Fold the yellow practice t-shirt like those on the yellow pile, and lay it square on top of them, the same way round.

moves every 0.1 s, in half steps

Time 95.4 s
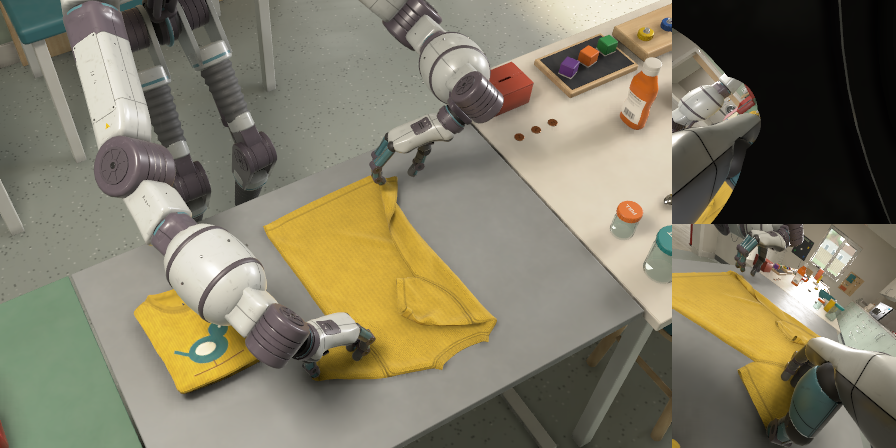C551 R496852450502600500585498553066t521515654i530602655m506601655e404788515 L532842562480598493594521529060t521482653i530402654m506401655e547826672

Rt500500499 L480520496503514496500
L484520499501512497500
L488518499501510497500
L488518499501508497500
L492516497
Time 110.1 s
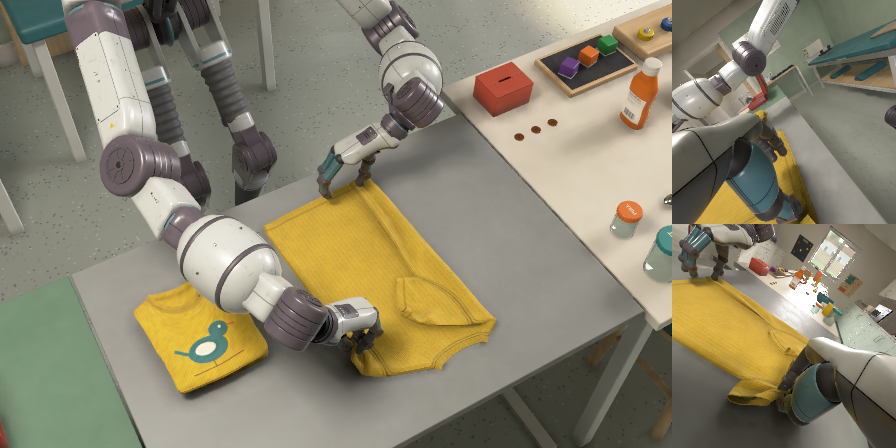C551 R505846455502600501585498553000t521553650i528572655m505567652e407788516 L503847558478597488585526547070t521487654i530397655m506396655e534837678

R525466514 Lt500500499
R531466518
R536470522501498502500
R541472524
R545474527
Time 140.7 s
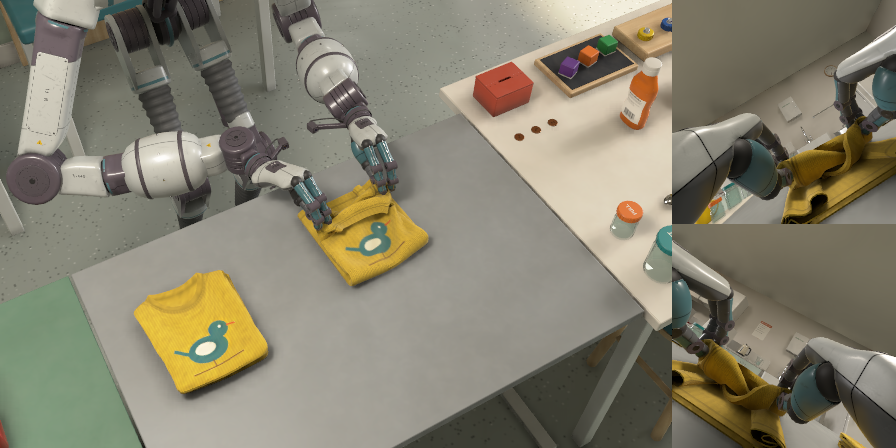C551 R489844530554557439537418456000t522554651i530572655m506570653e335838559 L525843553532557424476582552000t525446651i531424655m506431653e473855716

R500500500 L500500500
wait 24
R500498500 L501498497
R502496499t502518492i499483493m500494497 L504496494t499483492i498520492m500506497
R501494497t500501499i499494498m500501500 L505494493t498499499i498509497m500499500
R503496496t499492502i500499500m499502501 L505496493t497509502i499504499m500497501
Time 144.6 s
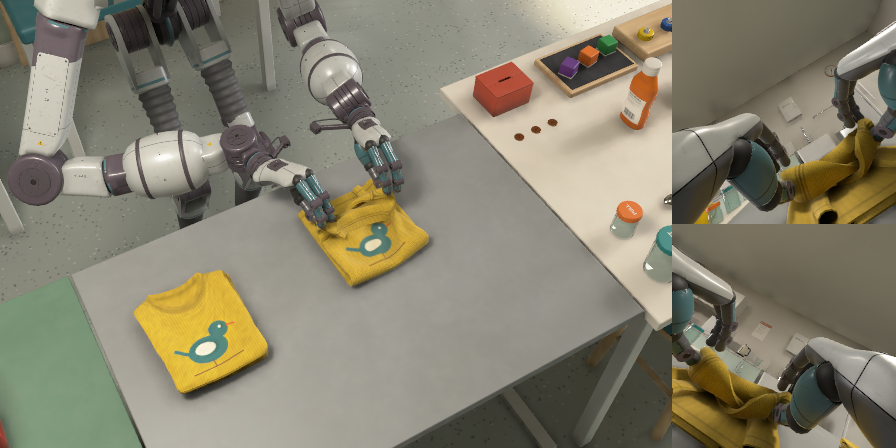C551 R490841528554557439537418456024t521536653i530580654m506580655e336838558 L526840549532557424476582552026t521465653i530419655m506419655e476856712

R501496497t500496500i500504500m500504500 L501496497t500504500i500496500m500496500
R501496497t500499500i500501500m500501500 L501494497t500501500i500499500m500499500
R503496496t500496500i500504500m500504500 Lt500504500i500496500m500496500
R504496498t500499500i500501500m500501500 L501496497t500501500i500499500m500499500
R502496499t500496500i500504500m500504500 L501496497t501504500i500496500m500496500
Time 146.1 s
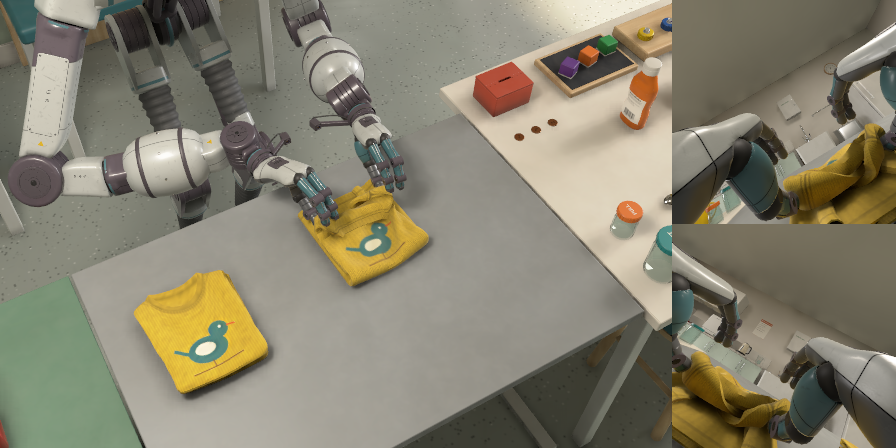C551 R491840529553560440538420453058t522519653i530597654m506597655e337837556 L526838550531560426474580554058t521481653i529403655m506403655e479855712

R489494519513500512500t500499500i500501500m500501500 L489496519517500507500t500501500i500499500m500500499
R490492516516500514500t500496500i500503500m500503500 L492490515521500510500t500504500i500496500m500497500e561484510
R496490511519500515500t500499500i500501500m500501500 L494490510523500511500t500501500i500499500m500499500e571484498
R501488502522500516500t500496500i500504500m500504500 L496490502523500511500t500504500i500496500m500496500e574486483
R502488499522500518500t500499500i500501500m500501500 L501488497524500512500t500501500i500499500m500499500e572488470
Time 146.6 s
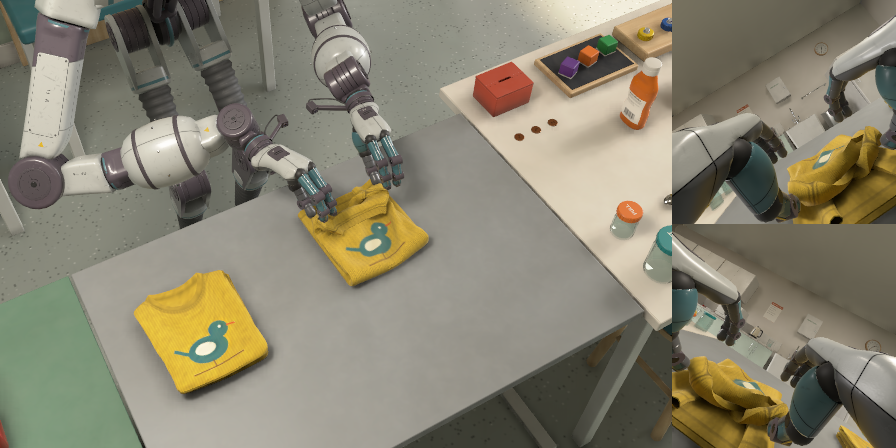C551 R489838532544575451547434442066t521515653i530601654m506601655e339836553 L524837553525575439468566568066t521485653i530399655m506399654e493852713

R503486496522500518500t500496500i500503500m500503500 L500486496524500512500t500504500i500497500m500496500e568488461
R503484496523502515500t500499500i500501500m500501500 L500484496524500512500t500501500i500499500m500499500
R503484496523502515500t500496500i500504500m500504500 L501484497524500512500t500504500i500496500m500496500
R504484498522500516500t500499500i500501500m500501500 L503484496525500514500t500501500i500499500m500499500
R504488496522500516500t500496500i500504500m500504500e537482468 L502488495527500513500t500504500i500496500m500496500
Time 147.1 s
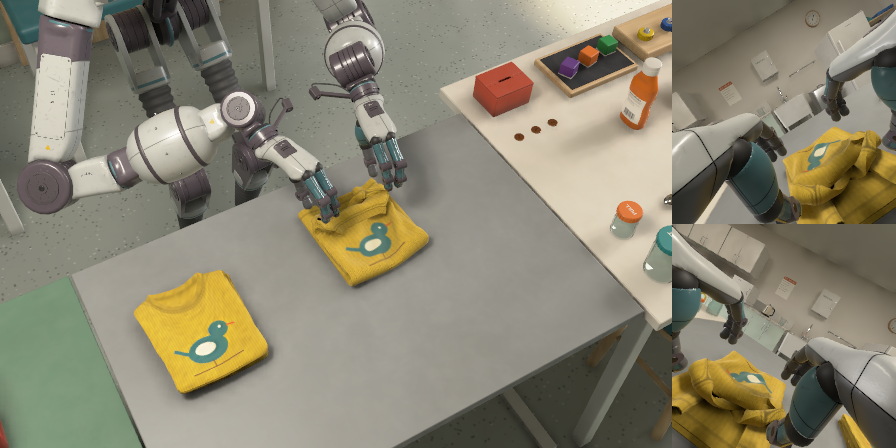C551 R489835532532589467555454430072t521512654i530604654m506604655e347833546 L524834552515589457461546580072t521488653i530396655m506396654e509849702

R504492496522500518500t500499500i500501500m500501500e537482468 L501492493526500512500t500501500i500499500m500499500
R505496493522500518500t500496500i500504500m500504500e537484472 L503496492524500512500t500504500i500496500m500496500
R507496492522500516500t500499500i500501500m500501500e538486477 L504498491524500512500t500501500i500499500m500499500
R510498488522500516500t500496500i500504500m500504500 L507498487526500512500t500504500i500496500m500496500
R511500486522500518500t500498500i500501500m500501500 L507500483526500512500t500501500i500499500m500499500
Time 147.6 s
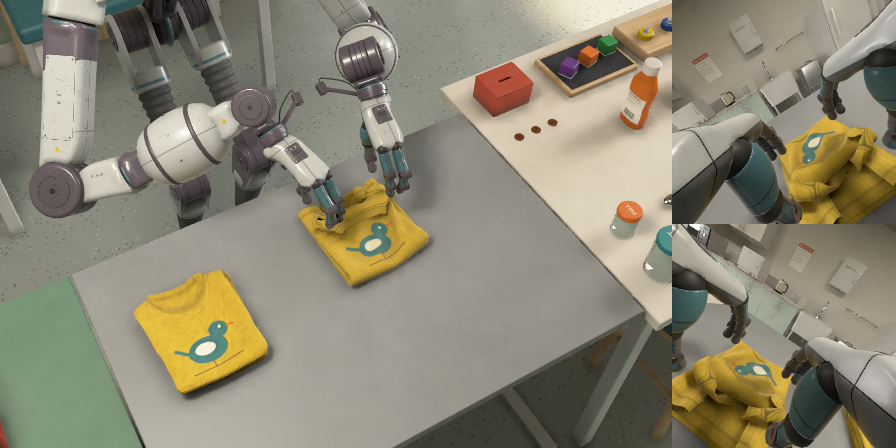C551 R490835530518597485560477423080t521508654i530608655m506609655e356829539 L524834551505597478457522588080t521492653i530392655m506392654e519847686

R510502484522500516500t500495500i500504500m500504500 L509500482524500512500t500504500i500496500m500496500
R512502483519500515500t500495500i500504500m500504500 L509502482521500512500t500505500i500496500m500496500
R510502484515500512500 L508502485518500509500m500496500
R509502487513500509500 L506504486515500508500
R506504490511502508500 L505504488512500505500
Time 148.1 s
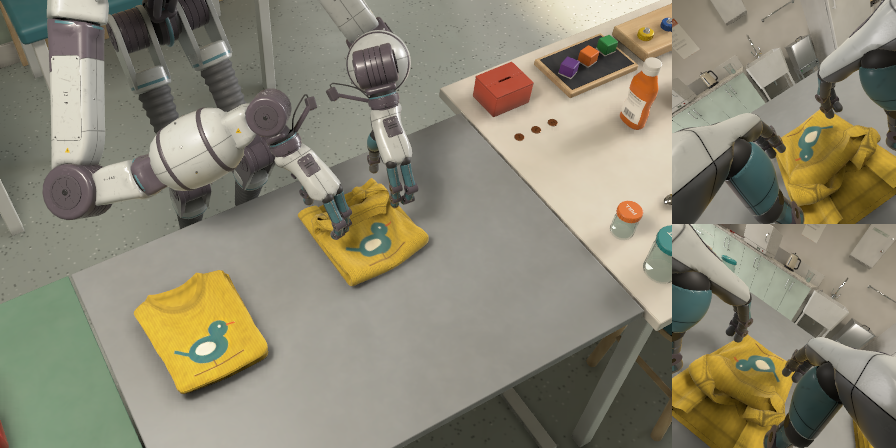C551 R492836527506600501562496421089t521503654i530612655m506613655e365826535 L526835547496600494456503590089t521497653i530388655m506387654e524844671

R505502493507500505500 L504502491508500503500
R503502496504500504500 L503502496505500502500
hold
hold
hold
R498504501 L500504500
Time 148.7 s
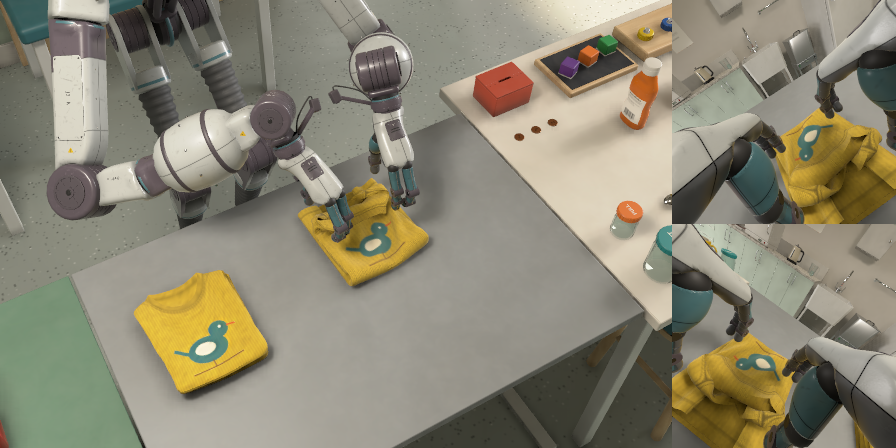C551 R493836526504600503562500421090t521503654i530612655m506613655e368825535 L526835547495600498456500590089t521497653i530388655m506387654e525843667

R498510501 L501510502
R496514502 L500516504
R494518505 L499518507
R491520509e482504505 L498522510
R489522510 L497524513
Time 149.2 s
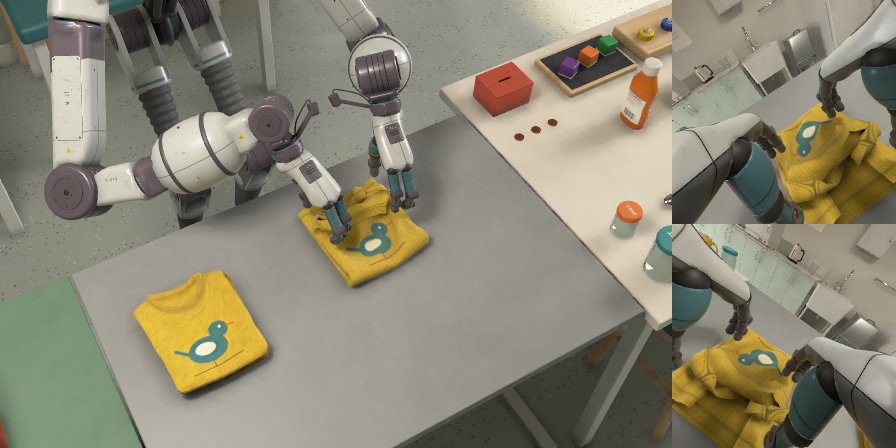C551 R491840528504600503562500421090t521503654i530612655m506613655e365827536 L526839548495600498456500590089t521497653i530388655m506387654e524844671

R490522512 L496524513
R489520514 L494522514
R488516517 L491520518
R487512518 L490514521
R486508521 L488508521
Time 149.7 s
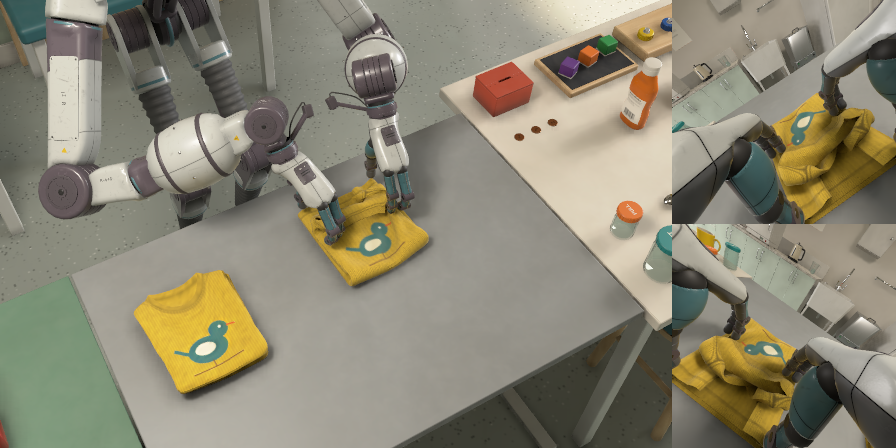C551 R488845531504600503562500421090t521503654i530612655m506613655e361829538 L524844552495600497456500590089t521497653i530388655m506387654e521846677

R487502522 L487504522
R487498522 L485500523
R487500522 L483498524
R485500523 L483498524
R485498523 L485498523
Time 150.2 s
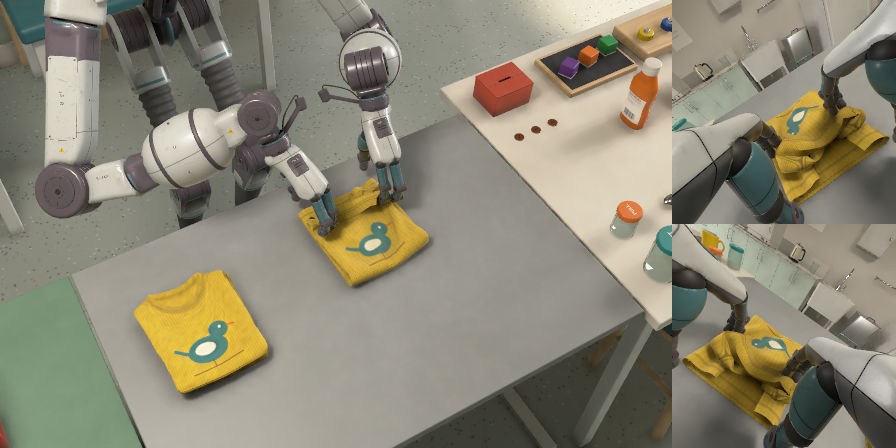C551 R485845537504600503562500421090t521503654i530613655m506613655e359830541 L520844558496600497456501590089t521497653i530388655m506387654e520846683

R485496523e489500501 L486498525
R487496522 L486496525
R487496522 L487494522
R487496522 L487494522
R489494519 L489494519
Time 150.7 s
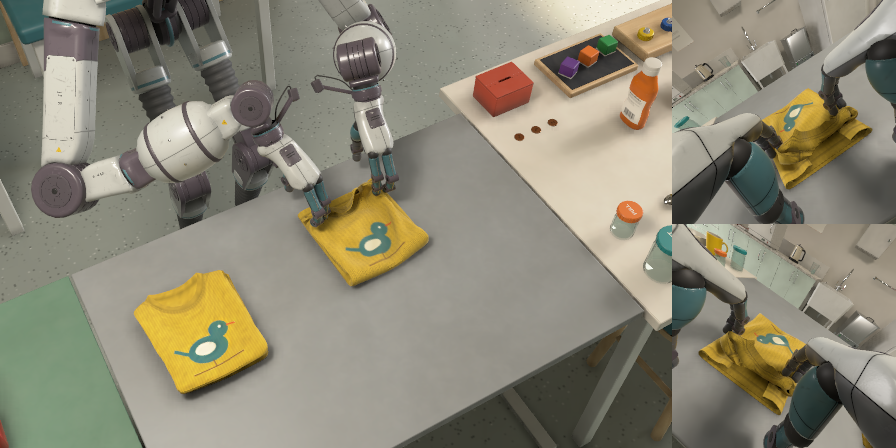C551 R481844543504600503562500421090t521503654i530613655m506613655e356831542 L517843565496600497456500590089t521497653i530388655m506387654e518847688

R492496515 L490494516
R495496512 L492496511
R496498509 L496498509
hold
hold
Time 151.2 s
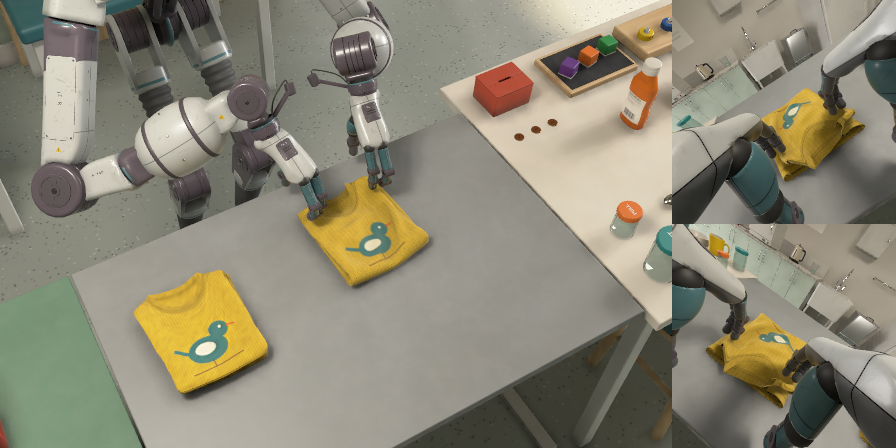C551 R479843546504600503562500421090t521503654i530613655m506613655e356831542 L515842568496600497456500590089t521497653i530388655m506387654e518847690

R500500500
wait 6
R502500499 L502500499 B499499500
R504500500 L504500500 B498498500
R509500500 L509500500 B498497500
R511500499 L511500499 B497495500
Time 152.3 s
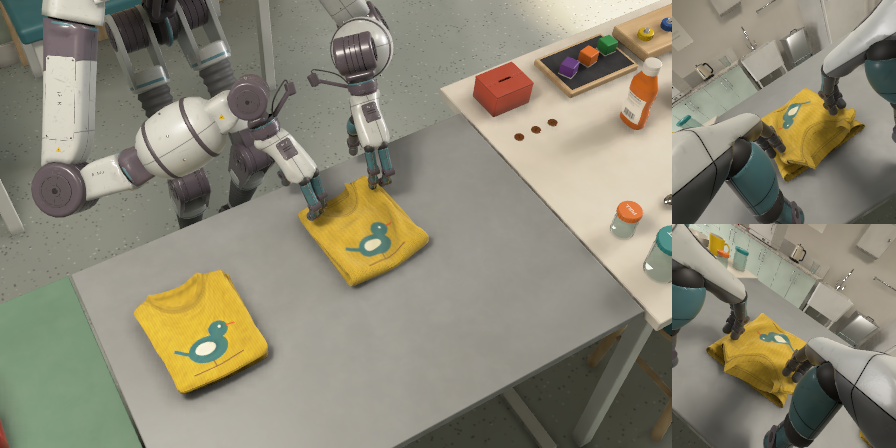C551 R479843546504600503562500421090t521503654i530613655m506613655e356832542 L515842568495600498456500590089t521497653i530388655m506387654e518846691

R514500497 L514500497 B496494500
R514500497 L514500497 B495493500
R517500498 L517500498 B494492500
R521500498 L521500498 B493491500
R524500499 L524500499 B493491500
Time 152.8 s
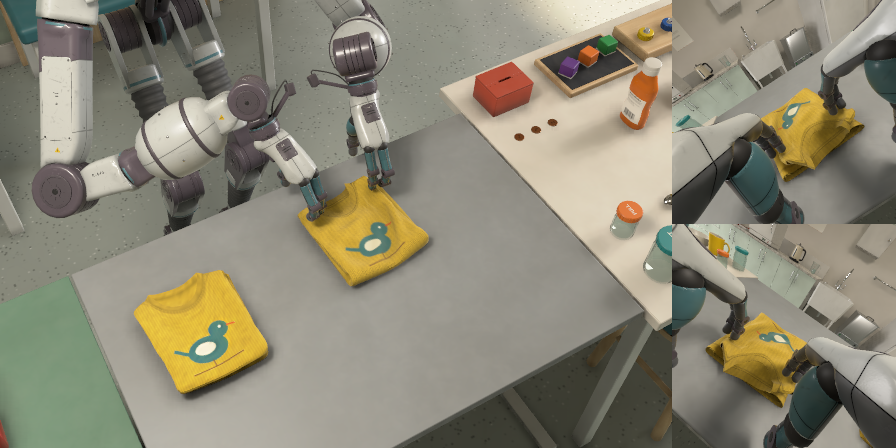C551 R479843546504600503562500421090t521503654i530613655m506613655e356832543 L515842567495600498456500590089t521497653i530388655m506387654e515845691

R526500498e524498495 L526498498 B492490500
R528500497 L528500497 B492489500
R530498496 L530500496 B491488501
R530500496 L530500496 B491487501
R530500496 L531500495 B490487500
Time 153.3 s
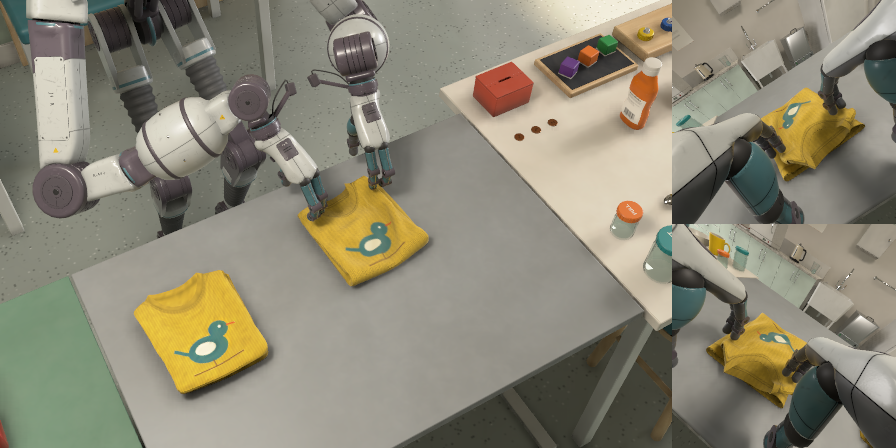C551 R479843546504600503562500421090t521503654i530613655m506613655e356832543 L515842568495600498456500590089t521497653i530388655m506387654e510844693

R532500497 L532500497 B490486500
R532498497 L532500497 B490486500
R534500496 L532500497 B490486500
R534500496 L534500496 B489486500
R534500496 L534500496 B489486500
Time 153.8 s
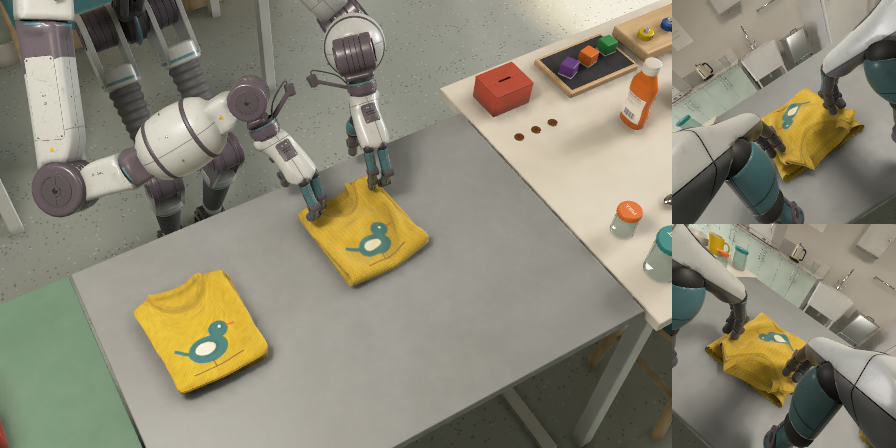C551 R479843546503600503562501421090t521503654i530613655m506613655e356832544 L515842567495600498456500590089t521497653i530388655m506387654e505841693

R533498499e528494497 L532500497 B490486500
R532500497e527494495 L535500498 B490487500
R531500495 L534500496 B490487501
R531500495 L532500497 B490487501
R530498496 L530498496 B491487500
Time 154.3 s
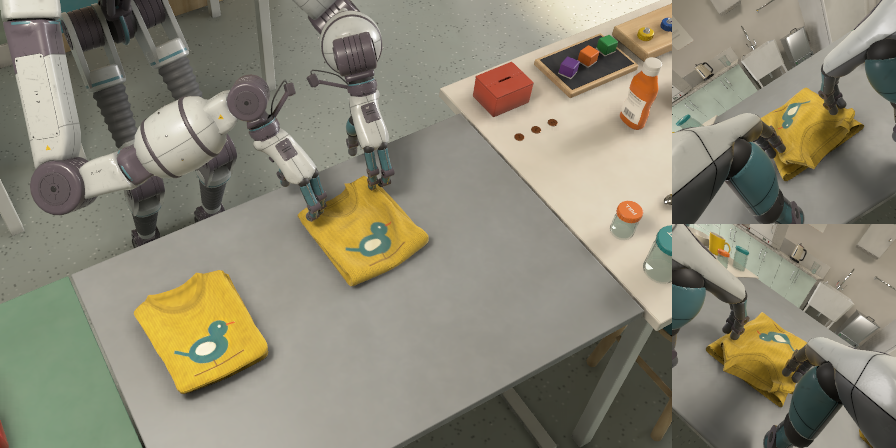C551 R479843546503600503562500421090t521503654i530613655m506613655e355831544 L515842568495600498456500590089t521497653i530388655m506387654e499839694

R528500497 L527500495 B491488500
R526500498 L525502496 B492489500
R526500498 L524502499 B493490500
R524500499 L524500499 B493491500
R521500496 L521500498 B494492500
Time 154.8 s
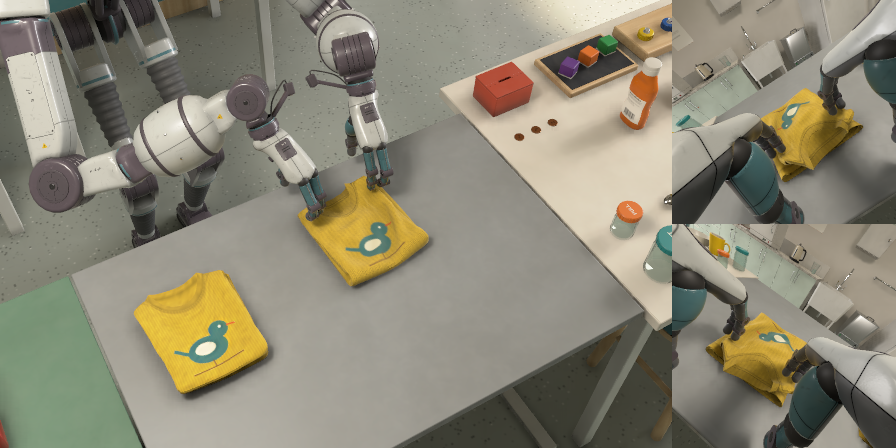C551 R479843546504600503562500421090t521503654i530613655m506613655e354830545 L514842567495600498456500590089t521497653i530388655m506387654e494838695

R516500496 L517500498 B494493500
R515500499 L515500499 B495494500
R513500500 L513500498 B496495500
R509500500 L511500499 B497496500
R506500499 B498497500
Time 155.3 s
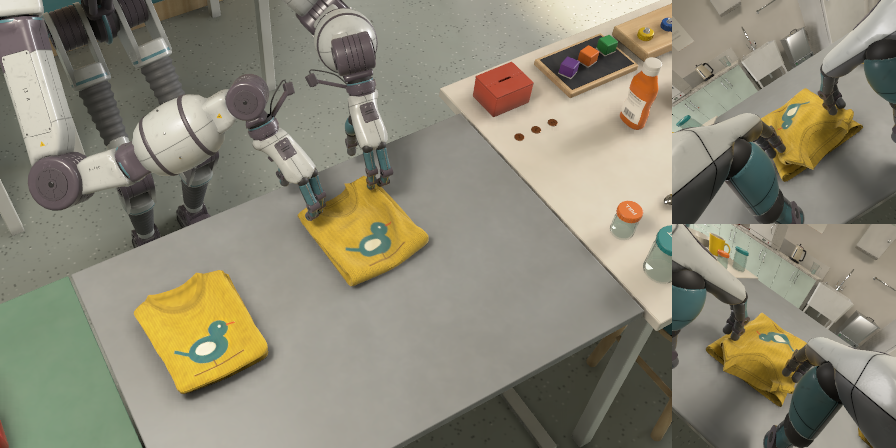C551 R478843546504600503562500421090t521503654i530613655m506613655e354830546 L514842567495600497456500590089t521497653i530388655m506387654e492837695

L504500500
R502500499
hold
hold
hold
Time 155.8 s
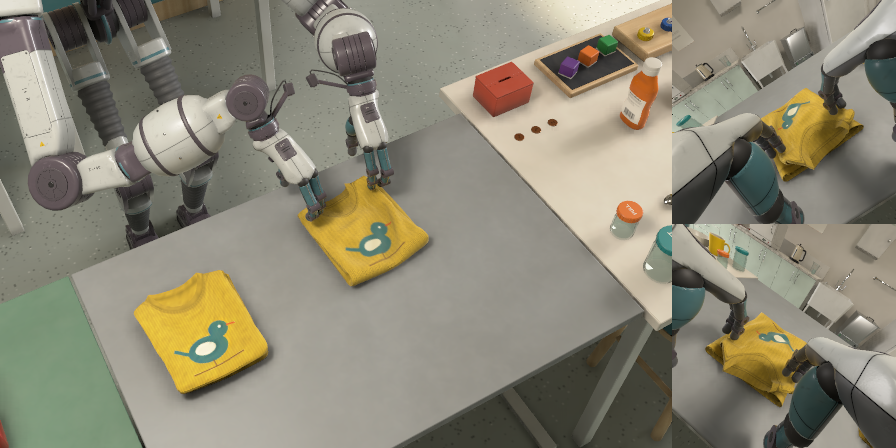C551 R479843546504600503562500421090t521503654i530613655m506613655e354830546 L514842567495600498456500590089t521497653i530388655m506387654e491837695

hold
R501500497500498500500t500499500i500501500m500501500 L501500497t500501500i500499500m500499500
R505500493t500498500i500503500m500503500 L504500494502502499500t500502500i500498500m500498500
R508500489499496503500 L507500487501506497500i500497500m500498500
R509500487497494504500t500498500 L508500485501506497500t501502500m500498500
R510500484496492502500t500498500i500502500m500502500 L508500485501506497500t501502500i500498500m500498500
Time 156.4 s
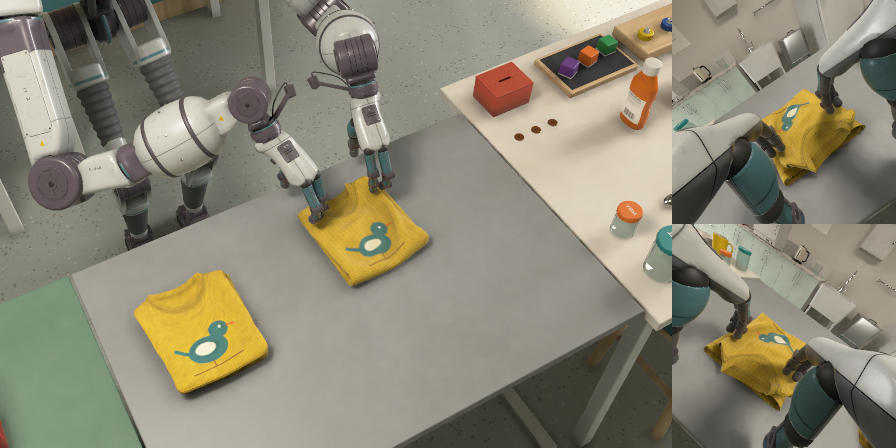C551 R480843544502600502564500423095t521500654i530615655m505615655e355829545 L516842565497600498458500591094t521499653i530385655m506385654e493836693

R511502481498492501500t500498500i500502500m500503500 L510500484501506497500t500502500i500498500m500498500
R509504482499494503500 L509502482501508497500t500502500i500498500m500498500
R509506482497494504500t500499500i499502500 L506506481501508497500i500498500m500498500
R508512485496494502500 L507510483501506497500t500501500
R505516488498494501500i500501500 L507514487501504497500
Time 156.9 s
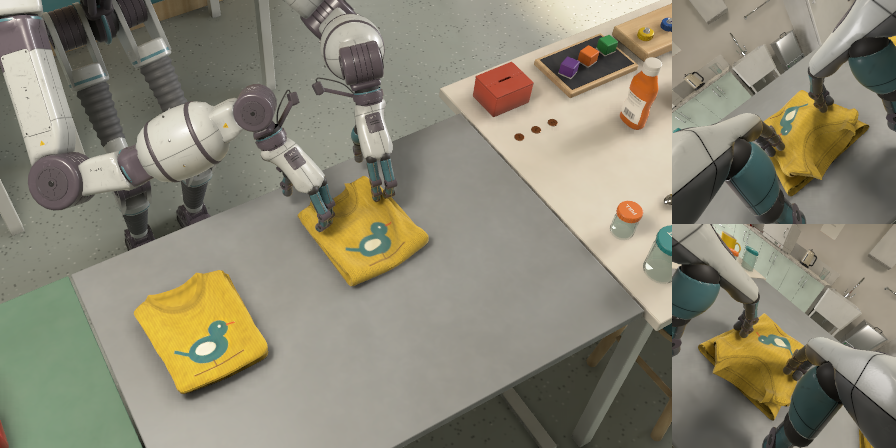C551 R482844539500600500569500427100t521498653i530618655m505618655e355826543 L518843561499600500464500593100t521502653i530382655m506382654e495834689

R502520495 L504518494
R502518499 L499518498499502498500
R501518502 L498516501
R500514500 L500514500
R500512500 L500512500
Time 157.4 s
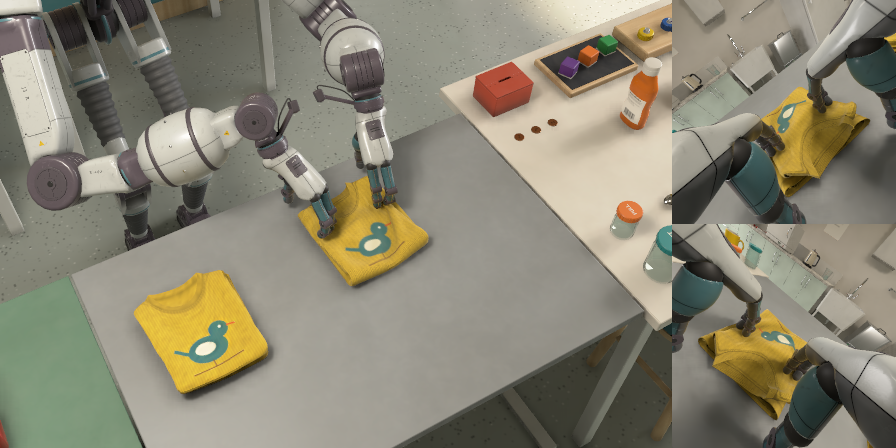C551 R483849538499600500570500428100t521498653i530619655m505618655e354828544 L518847560500600500465500594100t521502653i530382655m506382654e494835690

R500510500 L499508498
L500504500
hold
Ri500499500
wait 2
Rm501500500
Ri499500500
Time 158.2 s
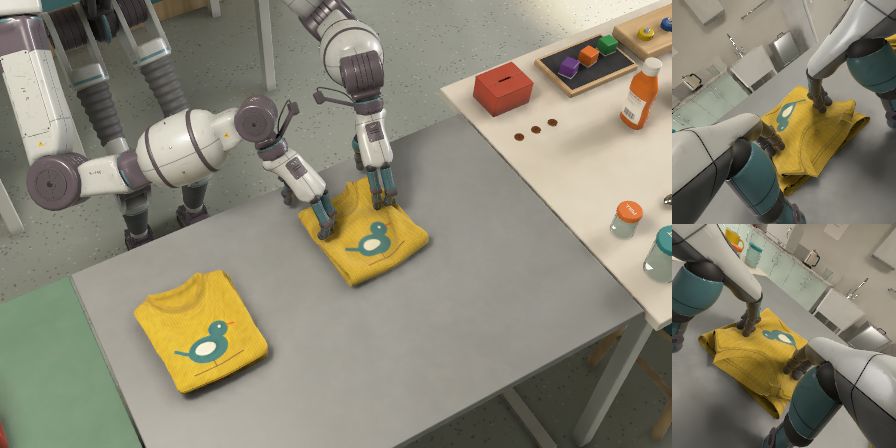C551 R483850538500600500570500428100t521498653i530618655m506618655e354828544 L518849560501600500465501594100t521502653i530382655m506382654e494835690

R497502504 L499502503
R495504507 L495504507
R491504513e493500499 L491504513m501500501
R488502520i500499500e491502500 L488502520
R484500526e490506503 L486500525
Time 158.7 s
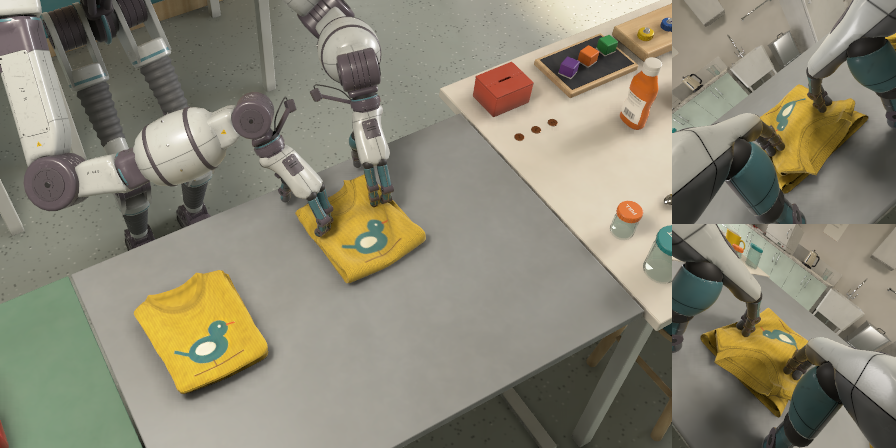C551 R480850542500600500570500428100t521498653i529619654m506619654e352828544 L516849563501600499466501594101t521502653i530382655m506381655e493836693

R481502530m499500500 L483502529m500501500
R482500531 L481502530
R482502531 L483500529
R482502531i501499501 L483500529
R481502530m500499500 L483502529m500501499
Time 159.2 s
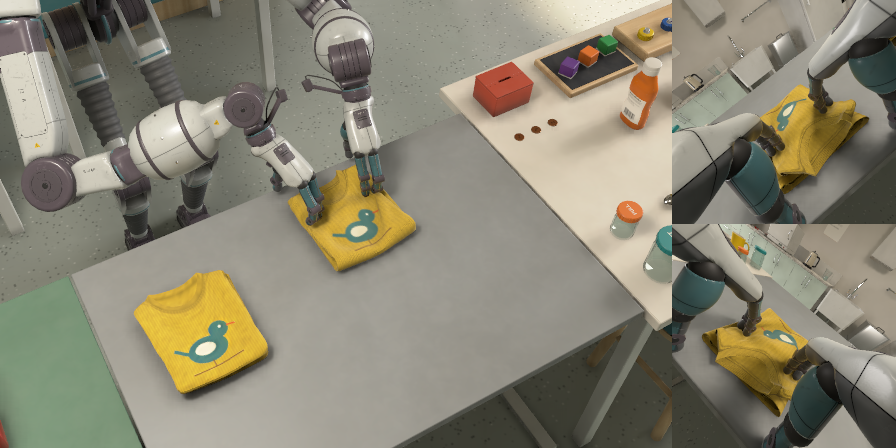C551 R476850550500600500570500428101t521498653i530619655m505619654e349831547 L512849571501600499466501594101t521502653i530382655m506381655e491836701

R480502530 L481502530
R480502530 L481500530
R481500530i500498500e491504504 L483502529
R481500530e493504504 L482500527
R482502531e492506506 L483502529
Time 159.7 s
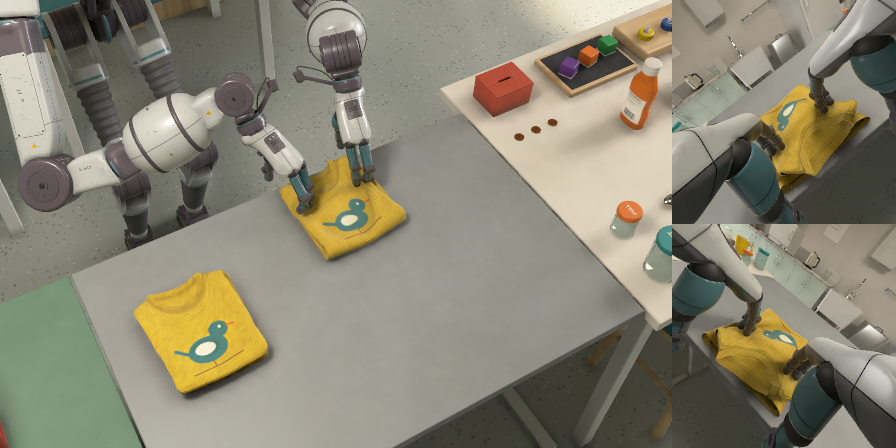C551 R470850557500600500570500428100t521498653i530618655m505618654e346833548 L507849578501600499466501594100t521502653i530382655m506382654e489835709

R482504531m501500500e493510508 L481500530m499501501
R482500531e493508508 L483500529
R481502530i500499500 L481502530
R481500530 L483502529
R481502530i500499499 L483502529
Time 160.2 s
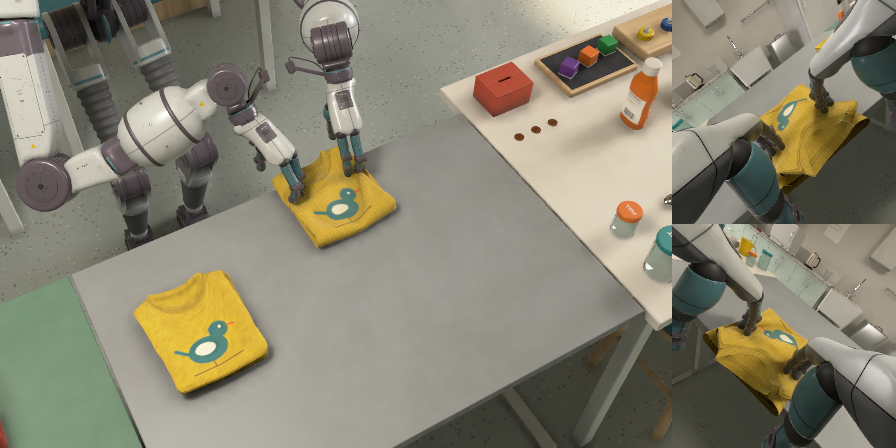C551 R465850565500600500570500428100t521498653i530618655m506618654e344836551 L502849586501600499466501594100t521502653i530382655m505382655e486835717

R483502529 L486500525
R487502522 L486502521
R490500516 L490500516m501501500
R492502511m499499500 L493502513
R496502506i500499501
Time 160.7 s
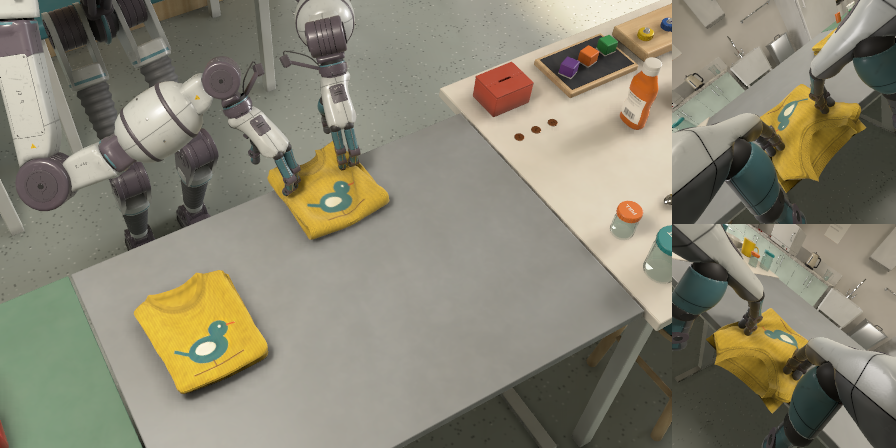C551 R462850570500600500570500428100t521498653i530618654m506618654e342838553 L499849590501600499466501594100t521502653i530382655m506382655e484834722

hold
Ri500499501 L500500500
hold
Lm500501499
hold
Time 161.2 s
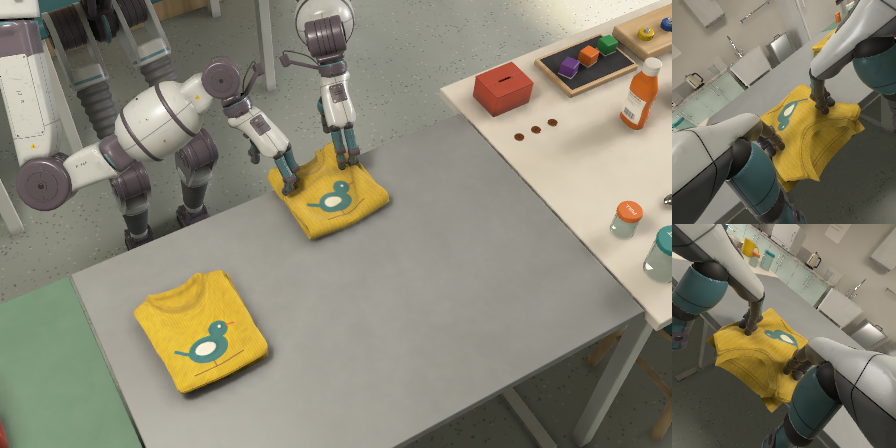C551 R462850570500600500570500428100t521498653i530618655m505618654e342838553 L499849590501600500466501594100t521502653i530382655m506382654e484834723

hold
Rm501500500
hold
R500500500500500500500
R498500501499500498500 L501500502497500499500m499500501
R499500503496500497500i499500500 L499500503495500498500
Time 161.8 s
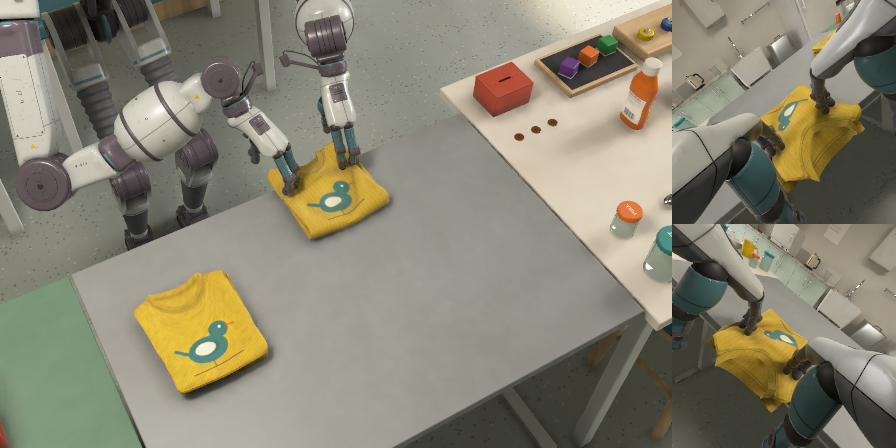C551 R462850570501600499570499428100t521498653i530618655m506618654e342838553 L499849590501600498466502594100t521502653i530382655m506382654e484834723

R497500504493500495500i500501500 L497500504492500497500
R497498504491500491500e485498496 L497500504489500496500
R495498503487500488500 L498500505484500495500
R495498503487500487500 L496500506481500494500m501500500
R495502507486500485500 L495500507479500493500e447512542
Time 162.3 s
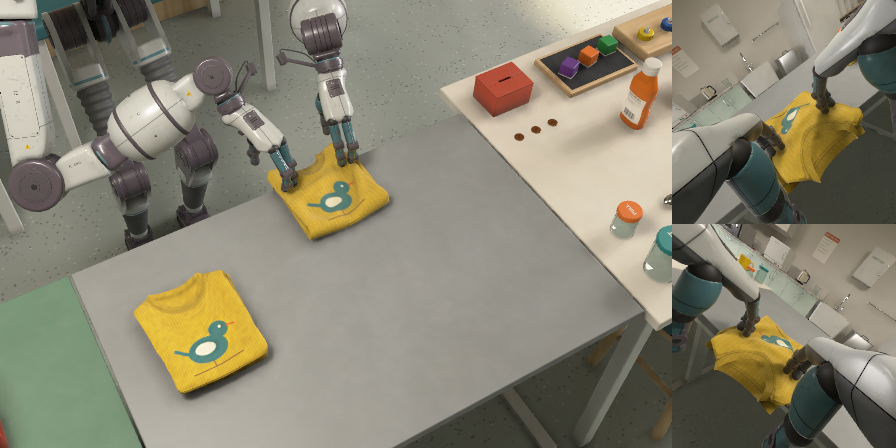C551 R462850571510599489569485429100t521498653i530619655m506618654e338838553 L499849591505599486466515593100t521502653i530382655m506382655e477834730

R497502504483500484500 L496500506478500491500
R496504502480500483500 L498506505476500492500
R496504502479500481500 L499508503473500491500
R497512504481500480500e465504506 L497510504472498489500
R497514504478500479500e463504507 L497512504472498489500
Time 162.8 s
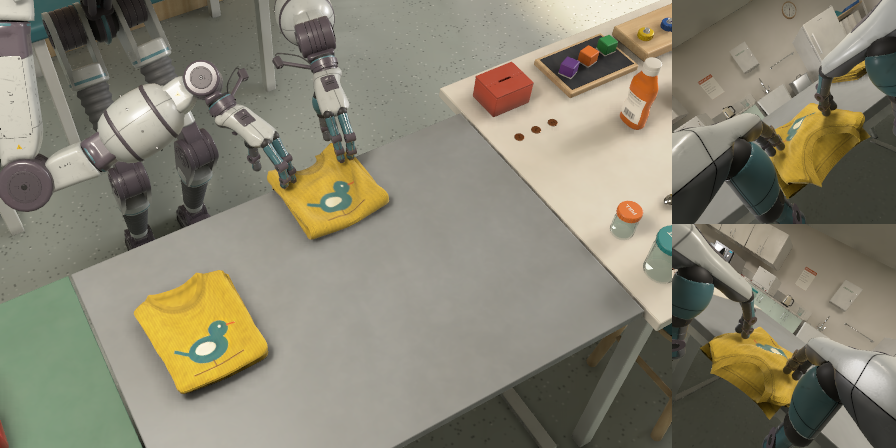C551 R462851571526593473564462433100t521498653i530619655m506618654e330840555 L498849591513592464468539587100t521502653i530382655m506382655e461837741

R499516503478500478500t501503500i500498500m500498500e463506512 L497516504472500489500
R499518503478500478500t501500500i500499500m499499500e462508514 L499520503470500490500i500499500
R499520503478500478500m499500500e467508514 L499520503470500488500t500496501i500502501m500501500
R498520501478500478500t500499500 L498518501470500488500t500499500i500502500
R498518501478500479500 L497518499470500490500t500496500i500502500
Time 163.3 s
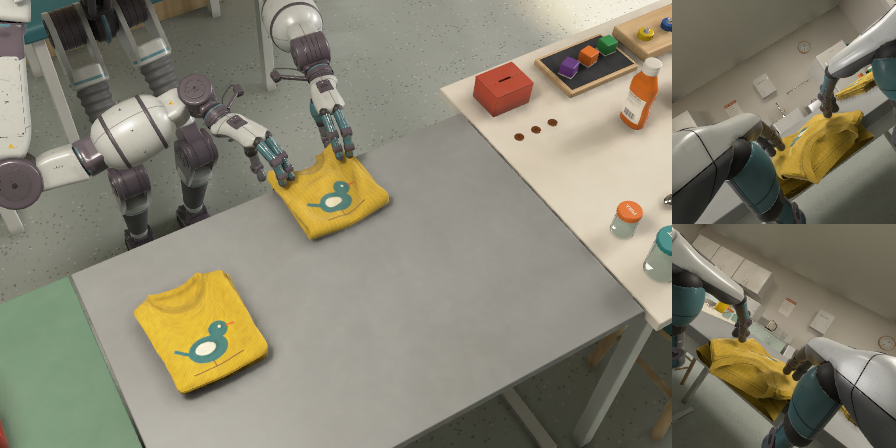C551 R462854571543579455555438444099t521498653i530618655m505617654e321842558 L498853591522578442473562573097t521500654i530383655m506383655e446837749

R500518500478500479500t500501500i500498500m500499500 L499516498470500490500t500502499i500497499
R504516498475500477500t500503500m500498500e483506511 L499516498470500488500t500500499i500500499m500501500
R504518496474500475500t500499500i500501500m500499500e488504508 L500514496467500488500t500496500i500503500m500502500
R506516495475498477500t500502500i500498500m500497500 L501514493468500489500t500499500i500501500m499500500
R506514495478500479500t500505500i500496500m500498500 L502514490472500489500t500496500i500503500m500503500
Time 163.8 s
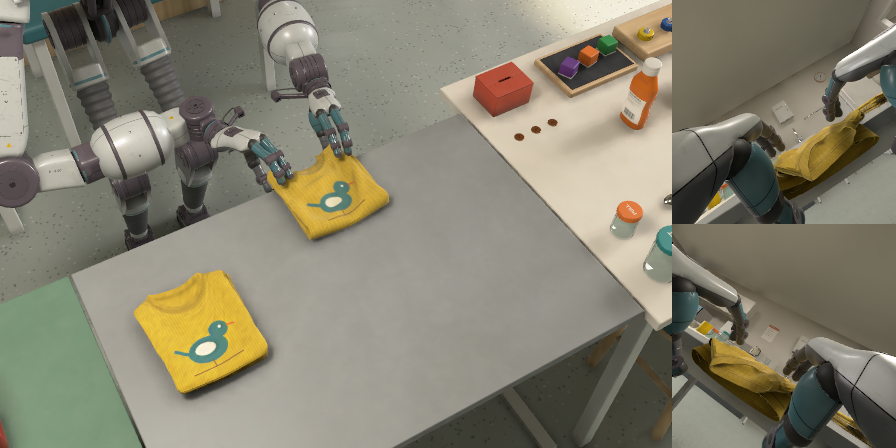C551 R464857569557557441540418459095t522500654i530615655m505615654e317843561 L499855589529557423480582553094t522498653i530384655m506384655e440837751

R504510496486500485500t500499500i500501500m500499500 L502510490480500492500i500505500m500505500
R505506497491500491500t500500499i500499500m500497500 L502506495489500496500t500495500
Rt500503500i500496500m500495500 L500500496495500498500t500496500i500506500m500505500
R504498498t500507500i500493500m500495500 L500498496t500494500i500505500m500505500
R501494497i500496500m500495500 L501494497t500495500i500505500m500505500
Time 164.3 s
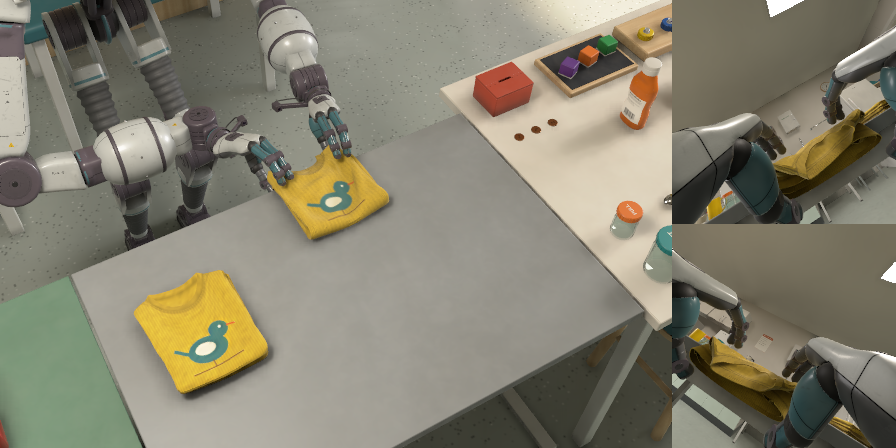C551 R465858569560550438535413464084t522506653i530610655m506610654e318844562 L499856587530550419483587547078t522491653i530393655m506392655e440838749

R502494499t500504500i500496500m500495500 L501494497t500495500i500505500m500505500
R500494500t500504500i500496500m500495500 L499494498t500495500i500505500m500505500
R500494500t500504500i500496500m500495500 L500494500t500495500i500505500m500505500
Rt500504500i500496500m500496500 L500494500t500499500i500501500m500501500
R500496500t500504500i500496500 L500496500t500490500i500507500m500504500
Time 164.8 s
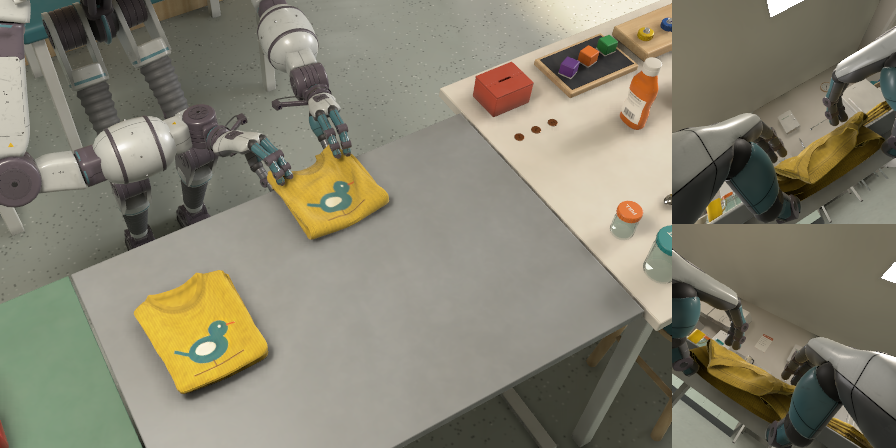C551 R465856569560550438535414464072t522511653i530604655m506602654e318844562 L499854587530550419483587547066t522485653i530399655m506398655e440838749

Rt500504500i500496500 Lt500499500i500502500m500502500
Rt500508500i500495500m500496500 Lt500494500i500505500m500504500
Rt500499500i501500500m500499500 Lt500503500i500499500m500501500
Rt500499500i500501500
Rt500498500i500501500 Li500498500
Rm500501500
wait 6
R500502500t500498500i500502500m500502500 L500502500t500502500i500497500m500497500
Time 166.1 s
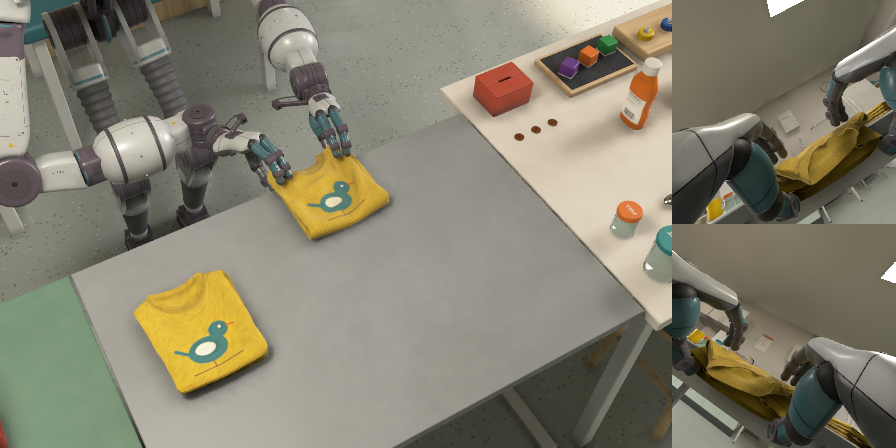C551 R465856569560550438535414464066t522514653i530601655m506601654e318844562 L499854587530550419483587547062t522483653i530401655m506401655e440838749

R500504500 L500504500t500501500i500498500m500498500
R502506499t500496500i500504500m500504500 L500506500t500504500i500496500m500496500
R502506499t500499500i500502500m500502500 L500506500t500501500i500499500m500499500
R501506502t500496500i500504500m500504500 L500506500t500504500i500496500m500496500
R501506502t500498500i500501500m500502500 L500506500t500501500i500499500m500499500
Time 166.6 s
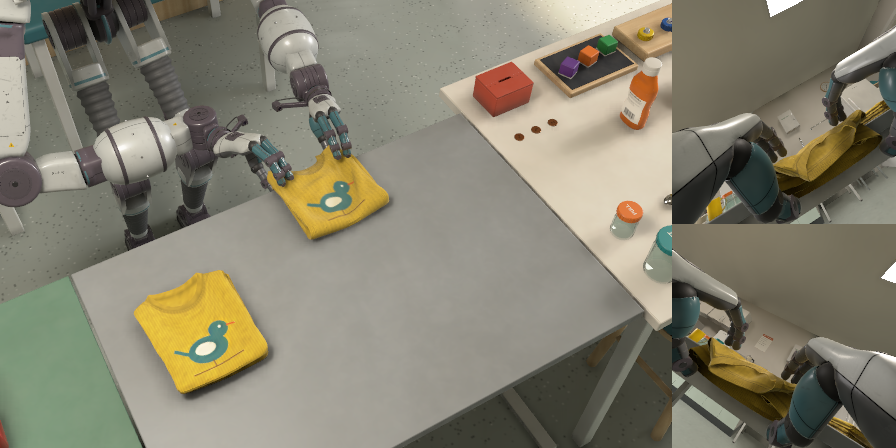C551 R465857569560550438535414464074t521511653i530605655m506605654e318844562 L499855587530550419483587547069t521486653i530397655m506397655e440838749

Rt500496500i500504500m500504500 L500506500t500504500i500496500m500496500
R502504499t500498500i500502500m500502500 L500506500t500501500i500499500m500499500
Rt500497500i500503500m500502500 Lt500505500i500496500m500496500
R502502499m500502500e505498493 L501504497t500502500i500499500m500499500
R506502495 L504502491t500504500i500496500m500496500
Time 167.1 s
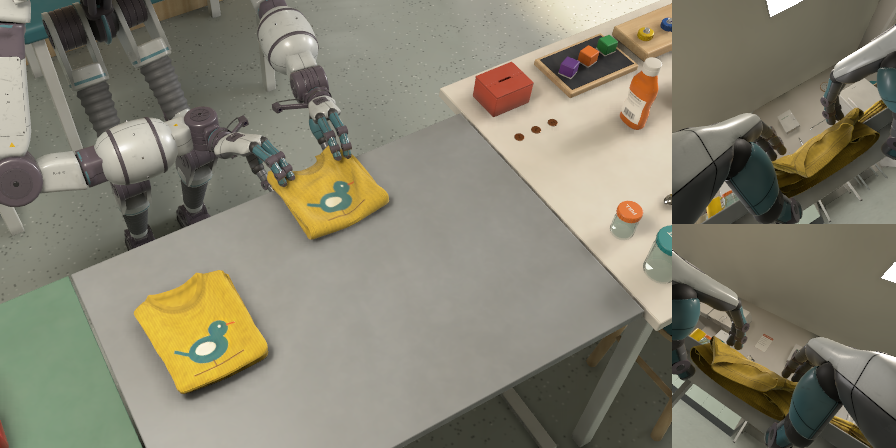C551 R465858569560550438535414464082t521507653i530609655m505609654e319844562 L499857587530550419483587547077t521491653i530393655m506393655e440839749

R511502490t500499500i500501500 L506502486t500501500i500499500m500499500
R513500487 L509502482t500503500i500497500m500497500
R514500484 L508502480
R511500486 L507500483
R507500492t500501500i500499500m500499500 L504500489t500499500i500501500m500501500
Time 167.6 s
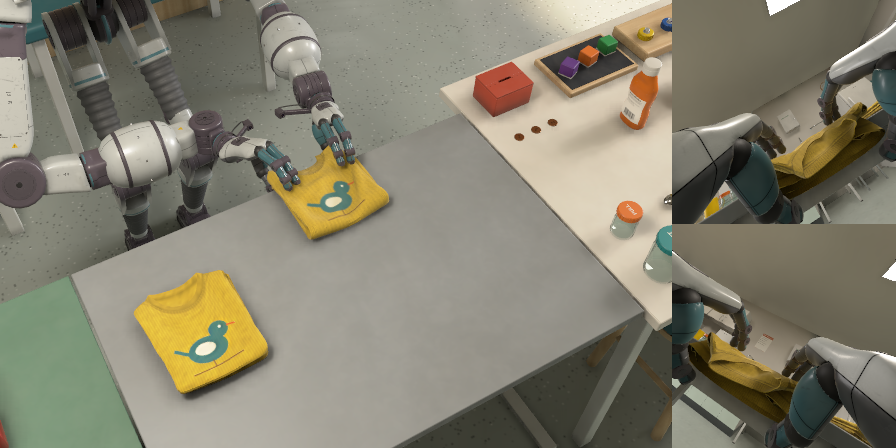C551 R469858565560550438535414464083t521506653i530610655m505610654e321844561 L501857583530550419483587547083t521494653i530390655m506390655e442841745

Rt500502500 Lt500499500i500501500
R501498502t501508500i500495500m500497500 L500498500t500498500
R499494503t500501500i500498500 L499494503t500499500
R499492503t500504500i500497500 L499492503t500493500i500504500m500502499
R498492501t501517499i500489500m500493500 L499490503t501480499i500513500m500507499
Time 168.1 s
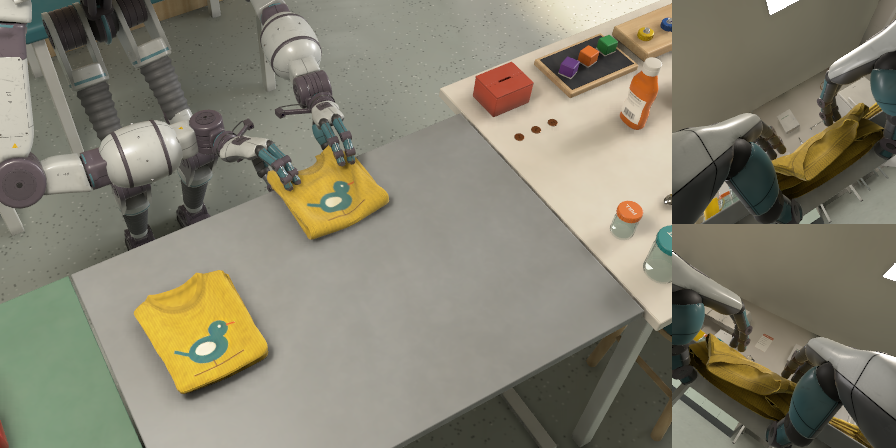C551 R469857565560550438535414464076t522510654i530606655m505607654e321844561 L501856582530550419483587547079t521491653i530392655m506392654e442841745

R497492504t502530496i499481498m500489498 L499490503t501476498i500515499m500509499
R497492504t502532494i499478497m501486498 L497492504t500502500i500499500m500500501
R497492504t501522495i500483497m501486498 L497492504t499508501i500497500m500500501
R497492504t500509498i500492499m500490500 L498494505t499508501i500499500m500503500
R498488505t499506499i500498500e502496495 L496494506t500494500i500506500m500503500
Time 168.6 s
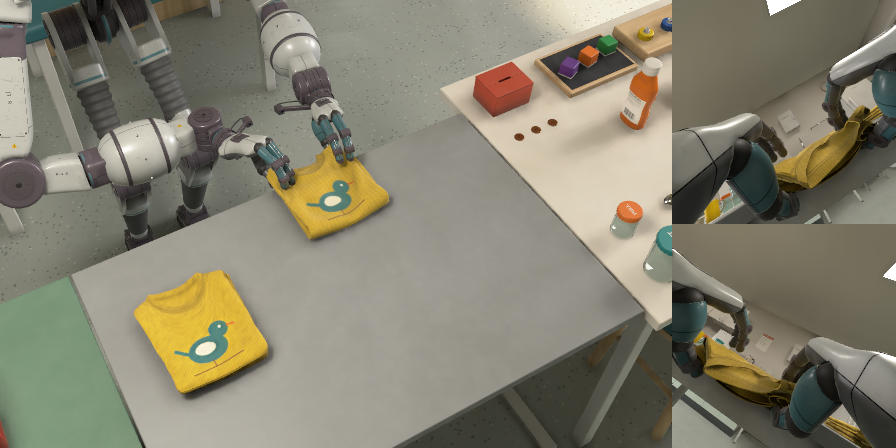C551 R468856566560551438535414464030t524535652i529581652m506588652e321844561 L501854583530550419483587547064t521482653i530400654m506398655e442841746

R495488507t499502500i500504501m500500501 L495494507t501482498i500511499m500504499
R494488510t498497501i500506502m500502502 L493492508t500498500i500501500m500502500
R492490511t498492501i501510502m500506502 L495492507t500502500i500501500m500505500
R495494507t499493501i501505501m500502501 L495494507t500504501i500502501
R497496504t499495500i500503500m500501500 L498494505t500499500m500505500
